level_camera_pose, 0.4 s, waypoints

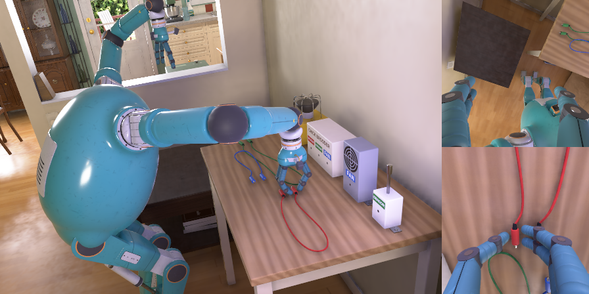R 147 644 1010, 0 100 -1, -98 0 -19, 19, tips 0 -19 146, 12 18 146, -12 18 146. L -273 309 1558, 0 100 0, 49 0 -87, 126, tips 0 75 145, 12 -74 147, -12 -74 147. Base. Camera 665, -6 42 90, 99 13 0
R537661503500600499402500481019t500500500i500500500m500500500 L432577640500600500549500413126t500500500i500500500m500500500 B500500500

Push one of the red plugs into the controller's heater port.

R537663502500600499402500482007t500507500i500494500m500495500
